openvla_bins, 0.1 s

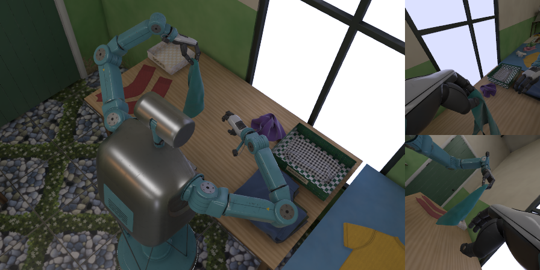R 111 -43 1608, -29 6 95, -37 -93 -6, 40, tips 15 20 124, 21 74 126, 4 75 125. L -42 -314 1566, 20 84 50, -92 34 -20, 0, tips 16 -44 122, 22 -57 125, 4 -54 124. Base. Camera 1538, 3 -58 -82

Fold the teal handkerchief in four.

129 128 128 128 128 129 106 128 128 128 128 128 128 128 128 128 129 129 128 135 135 133 0 128 128 128 128 128 128 128 128 128 128 128 128
